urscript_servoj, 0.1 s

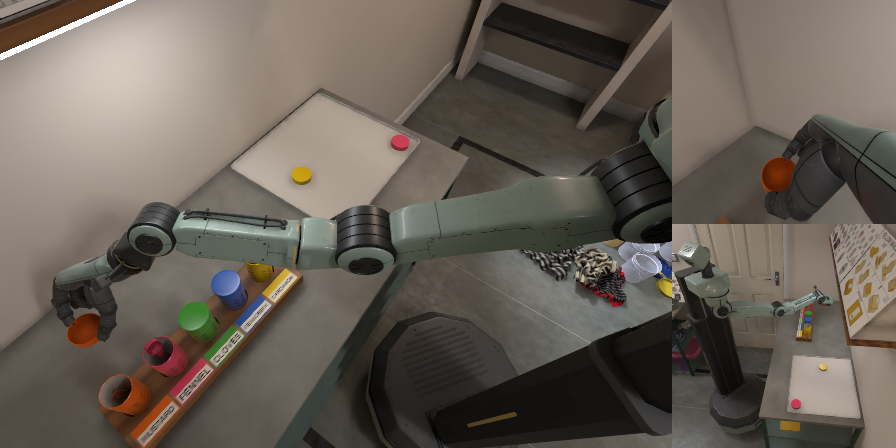R joints -72 64 36 19 -53 26, 262 876 152, -48 36 -80, 60 80 0, 36, tips 20 18 148, 19 92 150, 8 54 76, -14 51 68. Torso joints 537. Base. Camera -76 526 822, 52 -20 -83, -31 -95 4
servoj([-1.2484, 1.1102, 0.6274, 0.3327, -0.9200, 0.4564])
rq_move(175)
set_thumb([0.020, 0.018, 0.148])
set_index([0.019, 0.092, 0.150])
set_middle([0.008, 0.054, 0.076])
set_ring([-0.014, 0.051, 0.068])
set_torso([0.537])
set_base([0.000, 0.000, 0.0000])

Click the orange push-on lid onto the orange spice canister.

servoj([-1.2480, 1.1075, 0.6160, 0.3365, -0.9069, 0.4501])
rq_move(209)
set_thumb([0.020, 0.031, 0.147])
set_index([0.021, 0.079, 0.148])
set_middle([0.008, 0.053, 0.076])
set_torso([0.561])
set_base([0.000, 0.000, -0.0002])
